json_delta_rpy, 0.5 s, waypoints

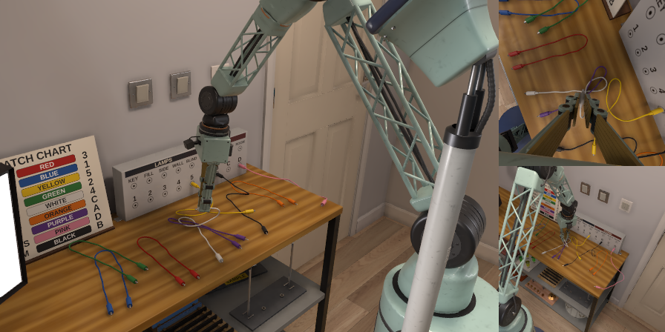R 715 157 95, 5 12 -99, 87 -50 -2, 12. Camera -284 1011 849, 62 -66 -43, -71 -70 4

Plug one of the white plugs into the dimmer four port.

{"arm": {"position": {"x": 70.1, "y": -42.2, "z": -5.8}, "rotation": {"roll": -0.8, "pitch": -0.7, "yaw": -42.2}, "grip": 0.00}}
